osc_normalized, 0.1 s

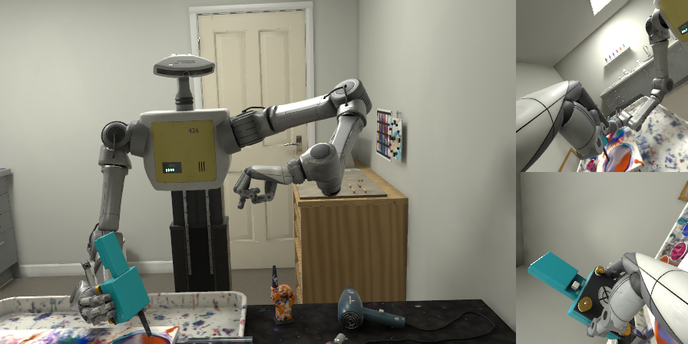R 737 -49 1006, 27 90 35, 96 -28 0, 86, tips 10 1 134, 26 104 137, 7 102 136, -10 103 132. L 564 221 1150, 0 -57 -82, 0 82 -57, 0, tips 23 -48 86, 19 -52 135, 7 -47 80, -11 -43 71. Base. Camera 1649 283 1437, -98 -2 -18, -1 100 -4

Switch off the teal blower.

[0.004, -0.003, -0.004, 0.012, 0.021, 0.011, -0.38, 0.000, 0.000, 0.000, 0.000, 0.000, 0.000, 0.000, 0.000, 0.000, 0.000, 0.000, 0.000, 0.000, 0.000, 0.000, 0.000, 0.000, 0.000, 1.00, 0.000, 0.000, 0.000, 0.000, 0.000, 0.000, 0.000, 0.000, 0.000, 0.000, 0.000, 0.000, 0.000, 0.000, 0.000]
